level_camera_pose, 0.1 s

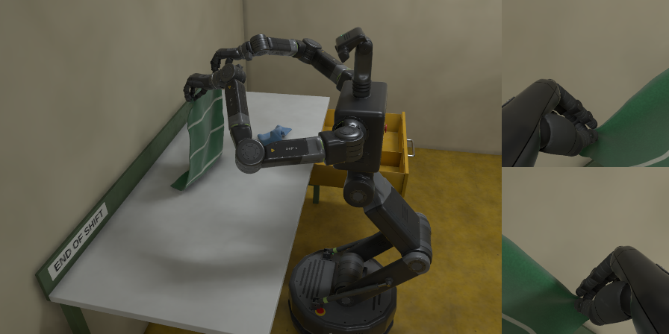R -180 687 1753, -51 86 8, -85 -51 13, 1, tips 13 37 125, 18 54 126, 4 51 126, -12 47 122, -28 49 109. L -253 687 1517, -46 86 22, 78 51 -37, 0, tips 16 -38 125, 22 -52 126, 4 -51 126, -13 -47 122, -27 -49 109. Base. Camera 1932, -3 56 83, 100 5 0
R455672688449586508415449513001t500500500i500500500m500500500r500500500l500500500 L437672629454586522578551463000t500500500i500500500m500500500r500500500l500500500 B500500500

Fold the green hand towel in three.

R464682685465593506408464515000t505524491i501483493m501493496r500501500l500501500 L446682626468594515585535460000t501475490i498515494m501507496l500499500
